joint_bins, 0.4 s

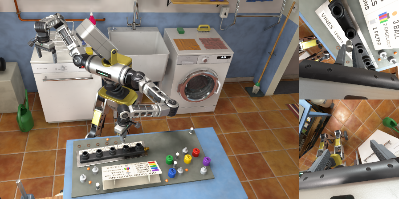R joints 19 133 17 111 -35 104 -152, 251 -316 418, 0 0 -100, 0 -100 0, 110. L joints 79 70 -71 117 -89 100 -47, 377 306 160, -1 0 -100, 100 -5 -1, 18. Torso joints 389. Base. Camera 1243 800 1316, -70 -29 -65, -44 90 8

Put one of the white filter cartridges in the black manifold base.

128 128 128 128 128 128 128 255 128 87 124 93 114 128 132 28 128 128 128 128
